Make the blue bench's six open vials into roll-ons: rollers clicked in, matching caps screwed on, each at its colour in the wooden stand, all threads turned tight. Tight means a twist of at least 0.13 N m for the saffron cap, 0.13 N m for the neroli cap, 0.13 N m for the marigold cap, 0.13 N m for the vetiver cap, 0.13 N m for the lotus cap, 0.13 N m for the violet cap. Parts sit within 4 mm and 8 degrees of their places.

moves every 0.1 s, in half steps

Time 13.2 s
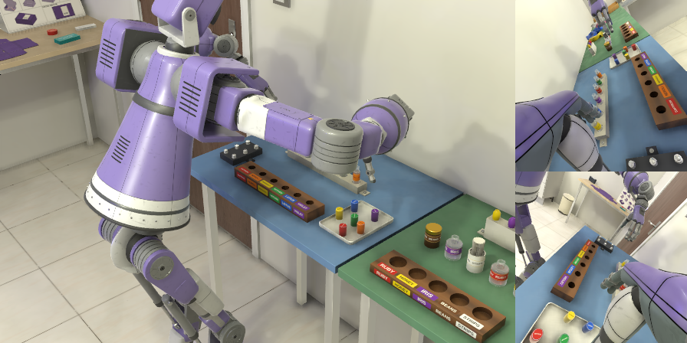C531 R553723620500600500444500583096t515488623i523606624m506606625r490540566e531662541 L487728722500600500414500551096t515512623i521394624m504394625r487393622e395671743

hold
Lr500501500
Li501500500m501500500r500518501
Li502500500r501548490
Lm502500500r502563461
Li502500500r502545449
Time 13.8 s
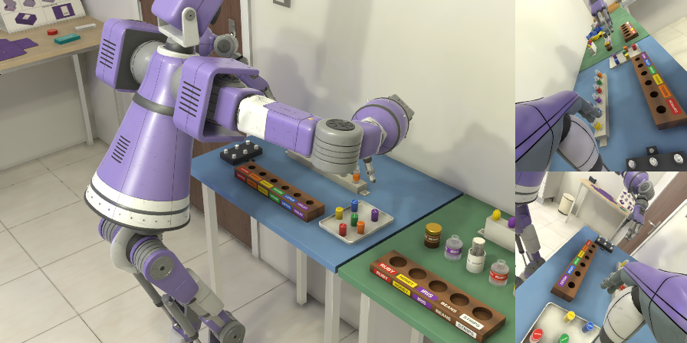C531 R553723620500600500444500583096t515488623i523606624m506606625r490540566e531662541 L487728722500600500414500551096t515512623i523395624m505394625r488441611e395671743

Lr502519456
hold
Lr500500493
Lr500500498 E501501
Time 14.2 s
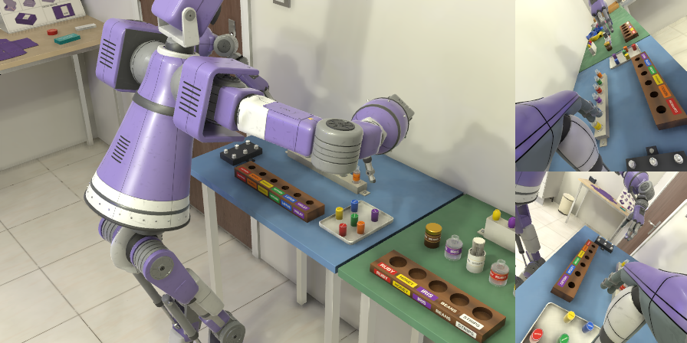C531 R553723620500600500444500583096t515488623i523606624m506606625r490540566e531662541 L487728722500600500414500551096t515512623i524395624m506394625r490460567e395671743

E508515
E520538
E531559
E532562
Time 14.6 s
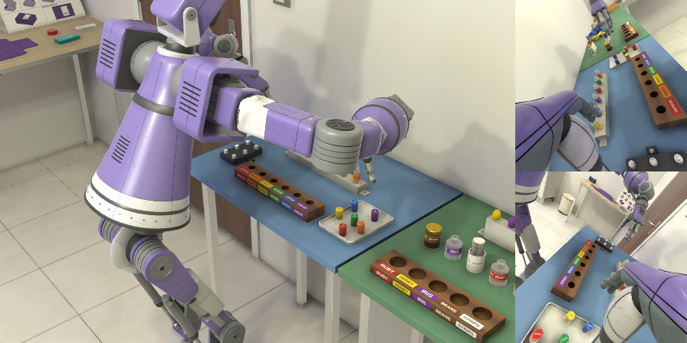C531 R553723620500600500444500583096t515488623i523606624m506606625r490540566e531662541 L487728722500600500414500551096t515512623i524395624m506394625r490460566e395671743

E523545
hold
hold
hold
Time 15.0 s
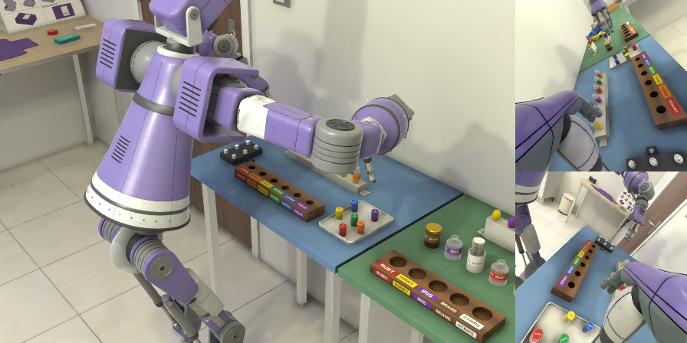C531 R553723620500600500444500583096t515488623i523606624m506606625r490540566e531662541 L487728722500600500414500551096t515512623i524395624m506394625r490460566e395671743

hold
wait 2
Rt500503501i501494501m500497500 L499506502t500497501i500506501m500503500
Rt500509501i501488501m500491500 L499512502t500491501i500512501m500509500
Rt500512501i500486501m500488500 L500520500t500488501i500514501m500512500
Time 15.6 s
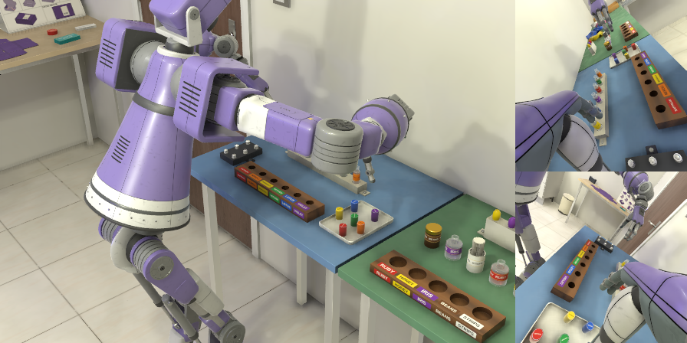C531 R553723620500600500444500583095t515491624i524599625m506603625r490540566e531662541 L487729722500600500414500551095t515509624i524401625m506397625r490460566e395671743

Rt500511500i500488500m500488500 L501524498498502499500t500489500i500512500m500512500
Rt500511500i500489500m500488500 L500526500t500489500i500511500m500512500
Rt500513500i500489500m500488500 L500526500t500487500i500511500m500512500
Rt500514500i500488500m500488500 L500526500t500486500i500511500m500512500
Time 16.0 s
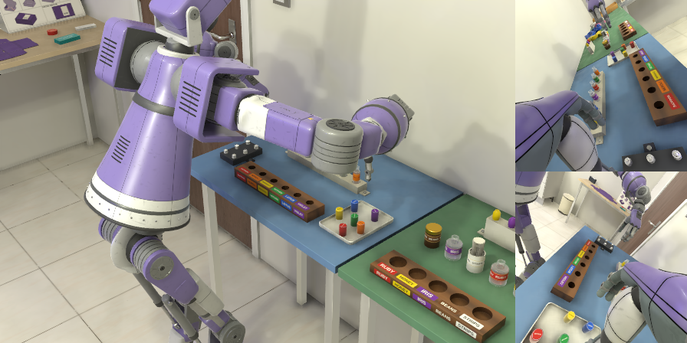C531 R553723620500600500444500583065t515506624i524584626m506587625r490540566e531662541 L487734722500600500415500552064t515494624i524416626m506413625r490460566e395673743

Rt500512500i500488500m500488500 L500526500t500488500i500512500m500512500
Rt500511500i500488500m500488500 L502524501t500489500i500512500m500512500
Rt500509500i500494500m500488500 L500526500t500490500i500511500m500512500
Rt500509500i500495500m501495500 L500526500t500491500i500506500m500510500
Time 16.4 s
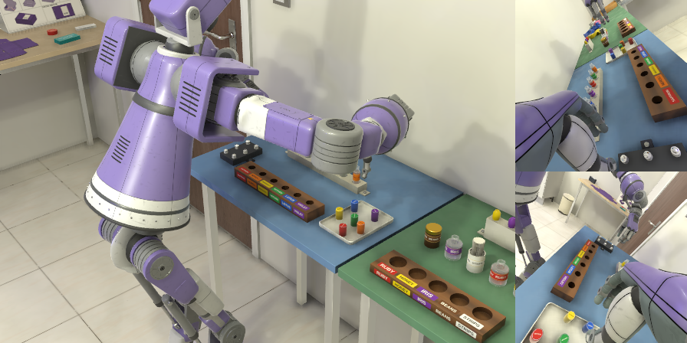C531 R553723620500600500444500583036t515520624i524570626m506572625r490540566e531662541 L487739722500600500415500552035t515480624i524431626m506428625r490460566e396675743

Rt500503500m501495500 L500526500t500492500i500504500m500505500
Rt500503500 L500524500t500497500m500503500
Rt500503499i500497499m500497499 L500526500t500501500
Rt501514497i499493498m499493498r500500498 L500526500t500494499i499504499m500505499r500500499
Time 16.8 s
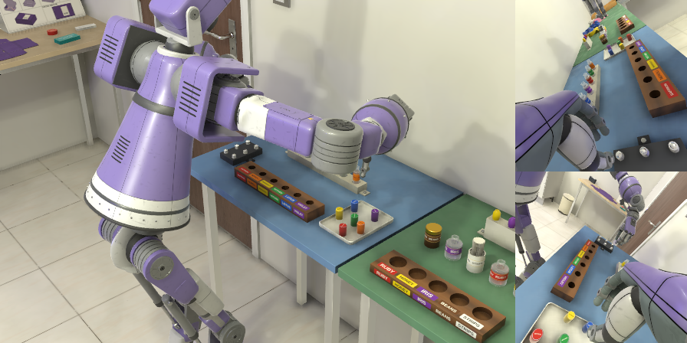C531 R553723620500600500444500583027t515525624i524567625m507567625r490540566e531662541 L487744722500600500415500552025t515474624i524435626m506434625r490460566e397678742

Rt500502500i500499500m500499500r501500500 L500526500t500498500i500500499m500501500
Rt500508498i499497499m500496499r500500498 L500520500i500499500
Rt499494501i500504501m500504501r500500501 L500514500
Rm500503501
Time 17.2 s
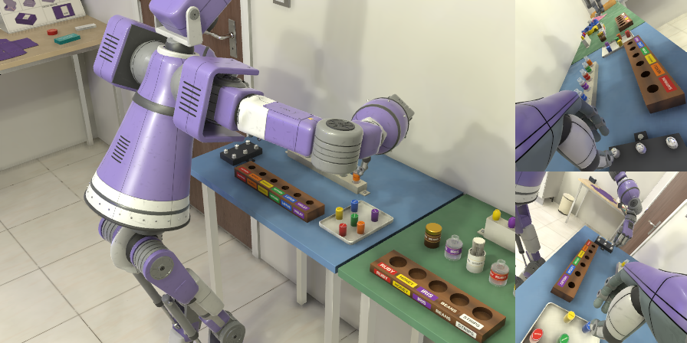C531 R553723620500600500444500583016t515533623i523564624m506564624r490540565e531662541 L487749722500600500415500552022t515471624i524435625m506435625r490460566e397679742

Lr500500501
Rt500497501
hold
L500502500
L502506501
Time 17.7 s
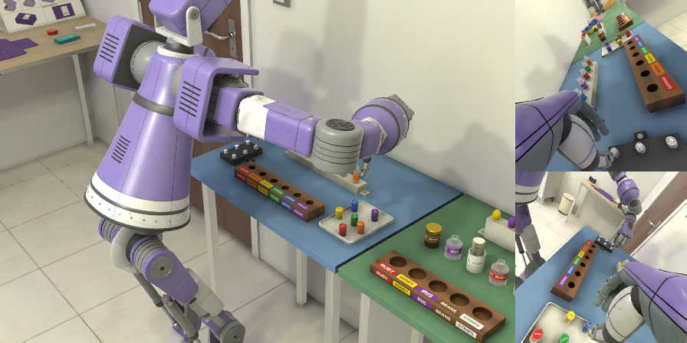C531 R553723620500600500444500583026t515526624i523567625m506567625r490540566e531662541 L487749722500600500415500552022t515471624i524434626m506435625r490460566e397679742

L502510501
L502510501
L500512500
L500512500
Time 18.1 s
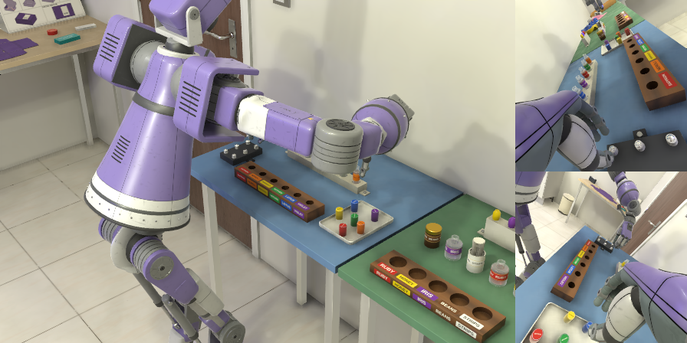C531 R553723620500600500444500583026t515526624i523567625m506567625r490540566e531662541 L487751723500600500414500552022t515471624i524434626m506435625r490460566e398680742

L500512500
L500512500
L500512500
L500512500
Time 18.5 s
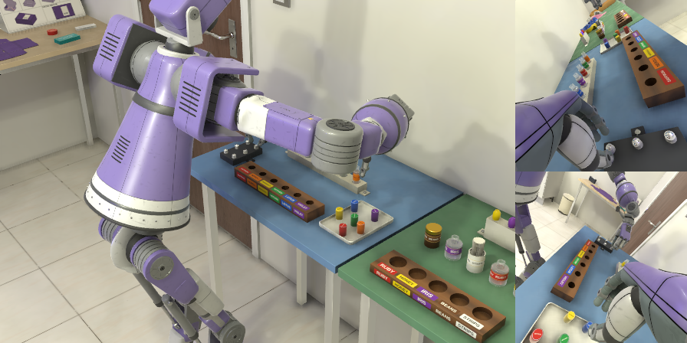C531 R553723620500600500444500583026t515526624i523567625m506567625r490540566e531662541 L487754723500600500415500552022t515471624i524434626m506435625r490460566e398682742

L500512500
L500512500
L500512500e506498502
L500512500
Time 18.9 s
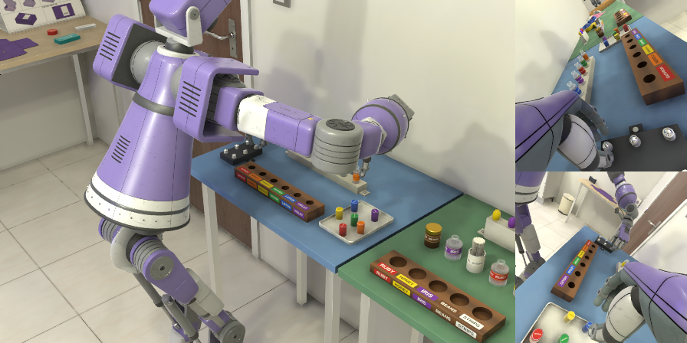C531 R553723620500600500444500583026t515526624i523567625m506567625r490540566e531662541 L487756722500600500415500552022t515471624i524434626m506435625r490460566e399682742

L499512502
L500512500
L500500500
hold
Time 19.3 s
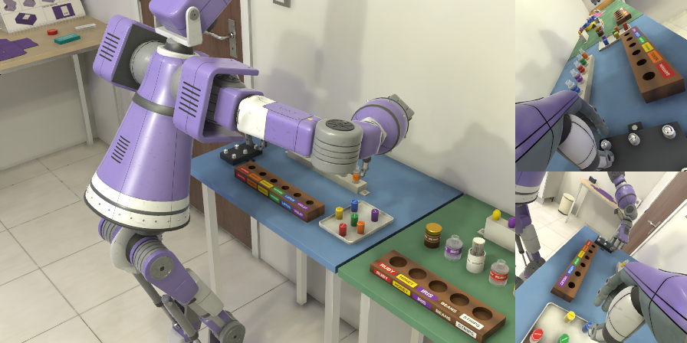C531 R553723620500600500444500583026t515526624i523567625m506567625r490540566e531662541 L487758723500600500415500552022t515471624i524434626m506435625r490460566e400682742

hold
hold
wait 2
Lt500499500i500502500m500501500
Lt500495500i500505500m500505500
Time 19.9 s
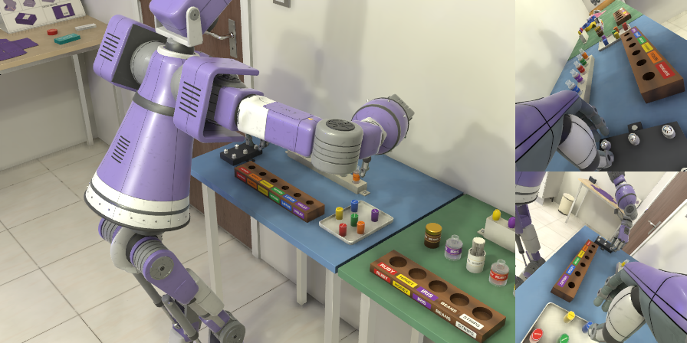C531 R553723620500600500444500583026t515526624i523567625m506567625r490540566e531663541 L487757723500600500415500552021t515471624i524435626m506435625r490460566e399682742

Li500506500
Lt500495500i500506500m500505500
Lt500495500i500506500m500505500
Lt500495500i500506500m500505500
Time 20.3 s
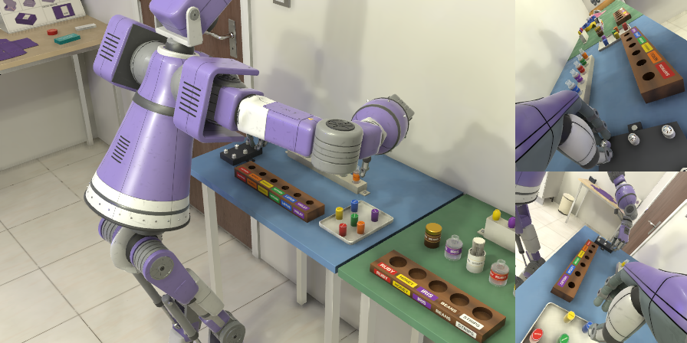C531 R553723620500600500444500583026t515526624i523567625m506567625r490540566e531663541 L487757723500600500415500552009t515466625i524442626m506442626r490460566e399682742

Lt500495500i500506500m500505500
Lt500500499i500501500m500505500
Lt500500499m500503500
Lt500493498i499505498m500502498r500500499
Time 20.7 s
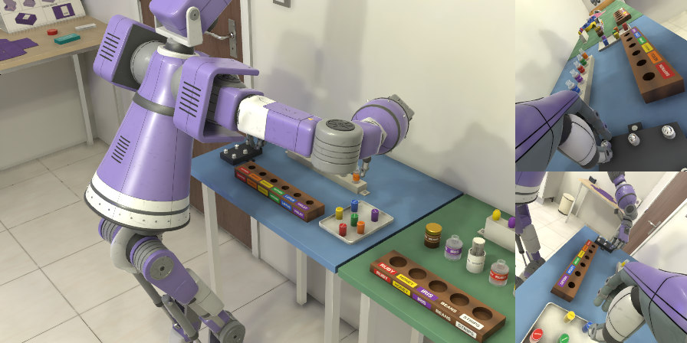C531 R553723620500600500444500583026t515526624i523567625m506567625r490540566e531663541 L487757723500600500415500552007t515467625i524444626m506446626r490460566e399682742

Lt501488497i499507498m500502498r500500497
Lt500490498i499506498m500501499
Lt501492498m500502499r500500497
Lr500500497
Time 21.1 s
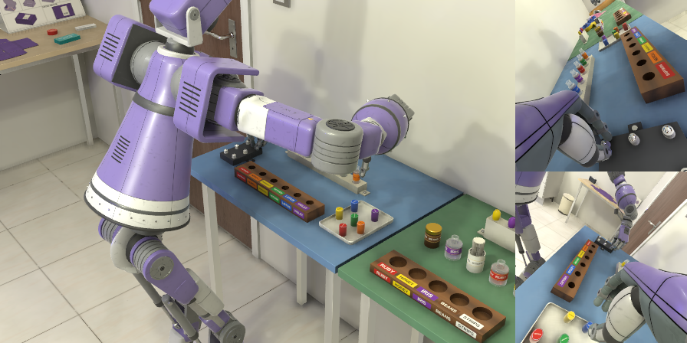C531 R553723620500600500444500583026t515526624i523567625m506567625r490540566e531663541 L487757723500600500415500552005t515464625i525445626m506445625r490460563e399682742

Lm500503498r500500497
Lr500500497
hold
Lt502492498r500499498
L500500500t502491498i498506498
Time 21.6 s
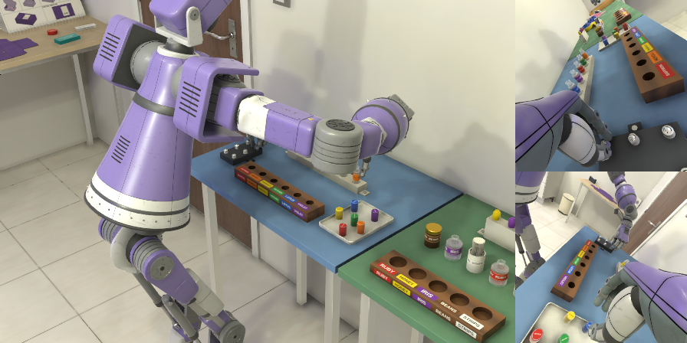C531 R553723620500600500444500583026t515526624i523567625m506567625r490540566e531663541 L487757723500600500415500552005t515464625i525445626m506445625r490460559e399682742

L500492500r500499498
L500480500r500499499
L500460500m500504499r500499499
L500440500t502491497r500499499
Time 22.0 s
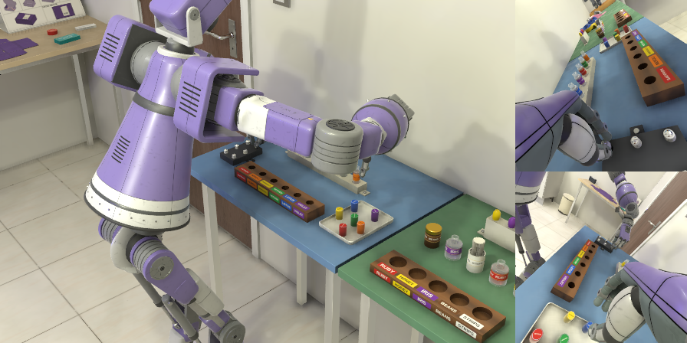C531 R553723620500600500444500583026t515526624i523567625m506567625r490540566e531663541 L487754723500600500415500552005t515464625i524444626m506445625r490458558e398681742

L514426489
L533422475
L555442458t501490497
L571470445i498507498r500499499e575504507
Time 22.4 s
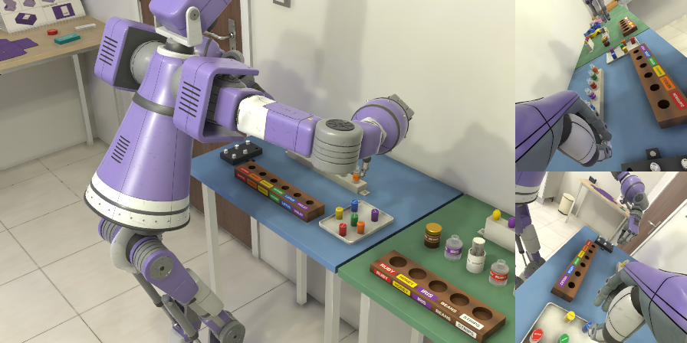C531 R553723620500600500444500583026t515526624i523567625m506567625r490540566e531662541 L493739718500600500414500552004t515464625i524444626m506445626r490458557e402677743

L582490435e591512502
L584496435e596514496
L583500433
L584500432500500500500
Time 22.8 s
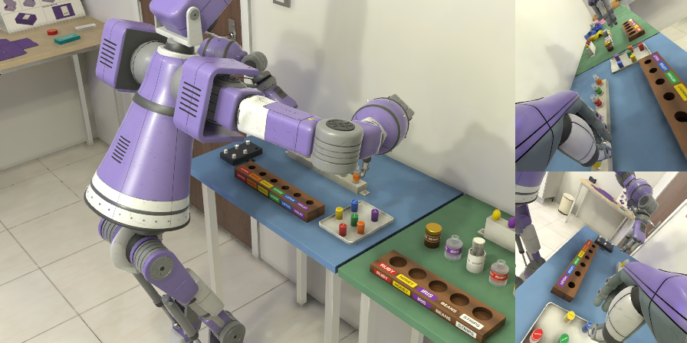C531 R553723620500600500444500583026t515526624i523567625m506567625r490540566e531663541 L510738704500600500415500552004t515464625i524444626m506445626r490457556e421680743

L582500435
L583500436
L584500435
L583500436e590504460
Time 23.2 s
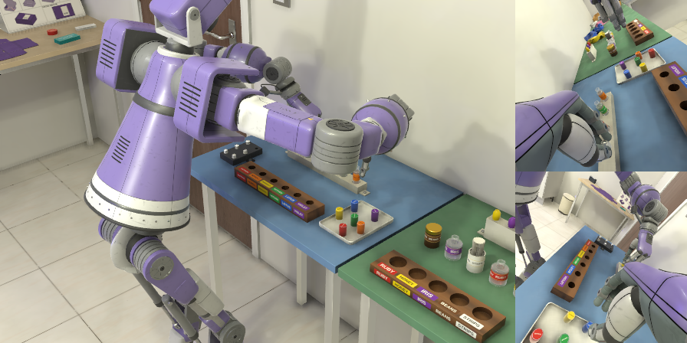C531 R554723620500600500444500583026t515526624i523567625m506567625r490540566e531663541 L527738691499600500415500552004t515464625i524444626m506445626r490457556e441684737

L583500433e590500453
L583500433e587500444
L582498435e582502438
L584500435e580500431
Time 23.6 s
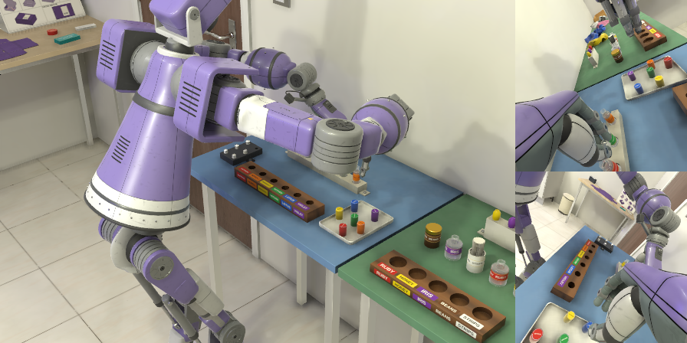C531 R554723620500600500444500583026t515526624i523567625m506567625r490540566e531662541 L545738677499600500415500552004t515464625i524444626m506445626r490457556e460684725

L577502441
L567502446
L549508462
L533516475
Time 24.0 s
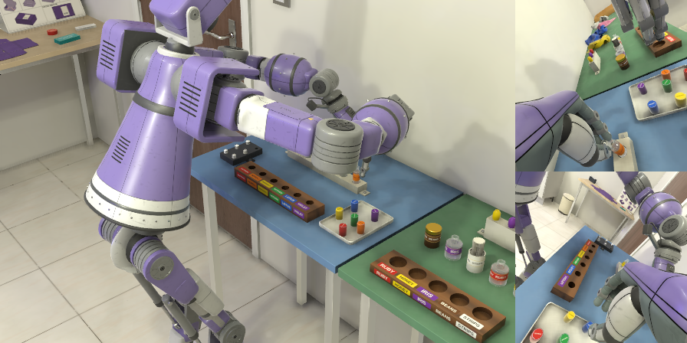C531 R554723620500600500444500583026t515526624i523567625m506567625r490540566e531662541 L558739666499600500415500552004t515464625i524444626m506445626r490457556e472684712

L516516490
hold
hold
hold
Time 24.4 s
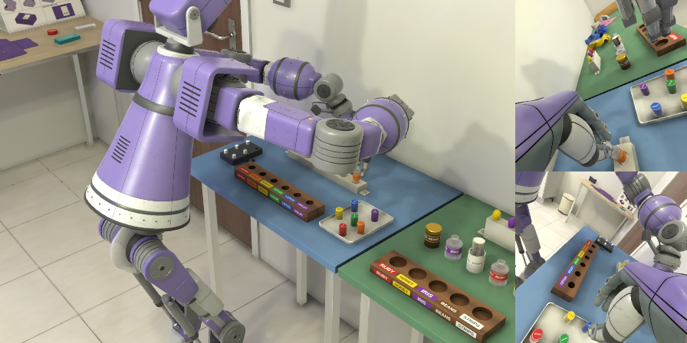C531 R553723620500600500444500583026t515526624i523567625m506567625r490540566e531662541 L561740665500600500415500552004t515464625i524444626m506445626r490457556e473685709

Lt503488496i499508497m499505497
L500504500t503485495i498510496m499507496
L500506500
L500510500m500506497
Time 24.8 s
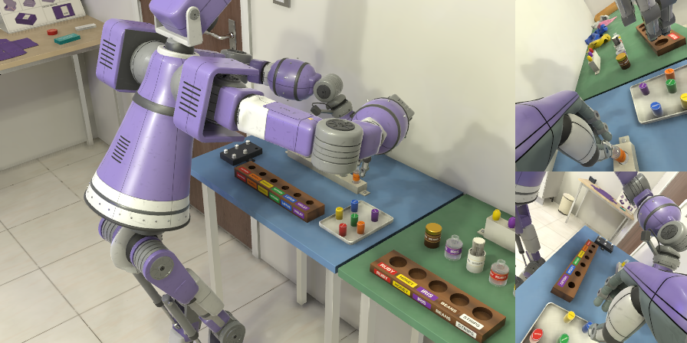C531 R553723620500600500444500583026t515526624i523567625m506567625r490540566e531662541 L560741665500600500415500552003t515464625i524445626m506446625r490457556e473685709

L500512500
L500512500
L500510500t502485495
L499512502
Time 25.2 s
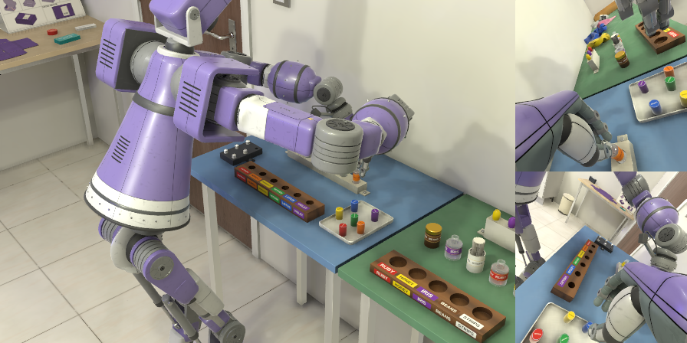C531 R553723620500600500444500583026t515526624i523567625m506567625r490540566e531662541 L560743665500600500415500552003t515464625i524445626m506446625r490457556e473686708

L499512502
L497516503
L496520505
L496524505
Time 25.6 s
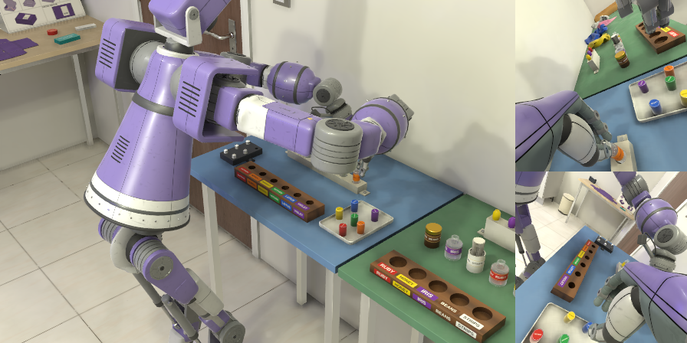C531 R553723620500600500444500583026t515526624i523567625m506567625r490540566e531662541 L561744665501600499415501552003t515464625i524445626m506446624r490457556e473687708

L496528505
L495530503
hold
hold
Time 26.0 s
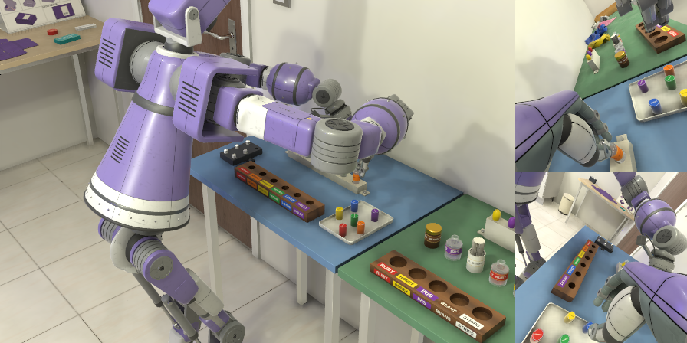C531 R553723620500600500444500583026t515526624i523567625m506567625r490540566e531662541 L560745665501600499415502552002t515464625i524446626m506447623r490457556e473688708

L497512503
L499502502
L500500500
hold
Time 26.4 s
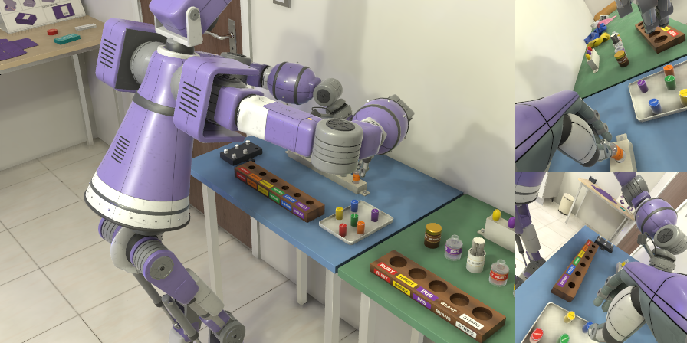C531 R554723620500600500444500583026t515526624i523567625m506567625r490540566e531663541 L560744665500600500415500552003t516464625i524446626m506447624r490457556e473687708

L498502499
hold
Lt501488496i498507497m500504498
Lt500496499i499502499m500501499
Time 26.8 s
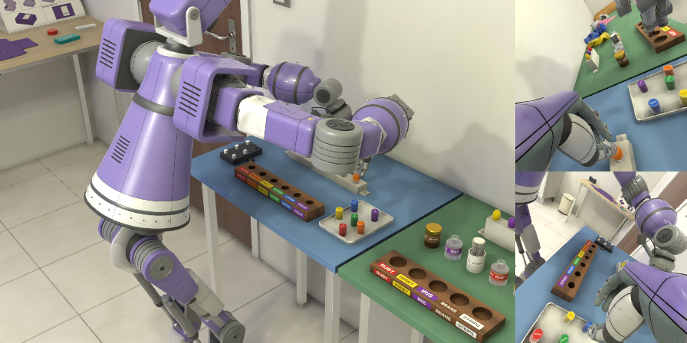C531 R553723620500600500444500583026t515526624i523567625m506567625r490540566e531662541 L560744665500600500415500552003t516464625i524445626m506447624r490457556e473687708

L500502500t500501500i500499500m500499500
Lt500501500i500499500m500499500
Lt500502500i500499500m500498500
Lt500502500i500498500m500497501
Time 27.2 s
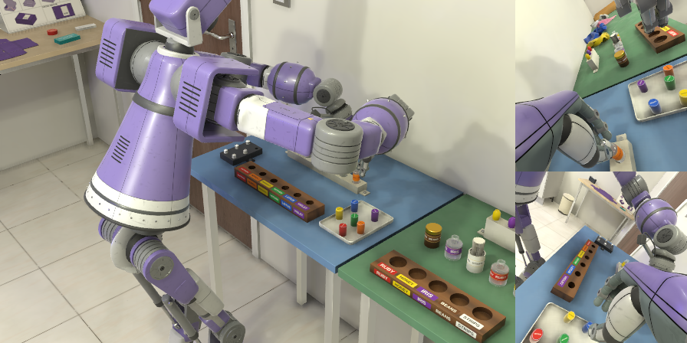C531 R553723620500600500444500583026t515526624i523567625m506567625r490540566e531662541 L560744665500600500415500552007t516466625i525443626m506446624r490457556e473687708

Lt500504500i500496500m500495501
Lm500495501
Lt500501500i499496500m500497500r500501502
Lm500498500r500502506
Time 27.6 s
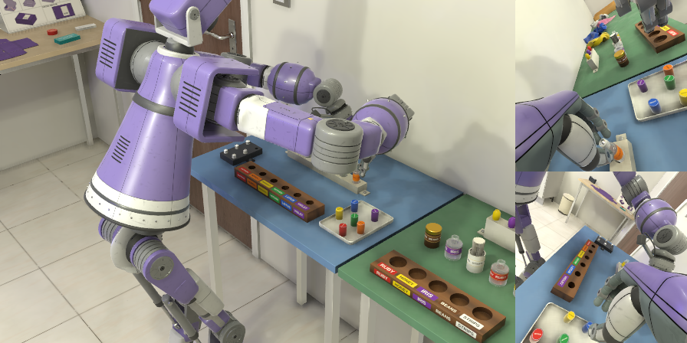C531 R553723620500600500444500583026t515526624i523567625m506567625r490540566e531662541 L560744665500600500415500552015t515469625i525439626m506440625r490457556e473687708

Li499499499r500503507
L500498500t500499500r500502506
Lr500501504
L502492501m500499500r500500503
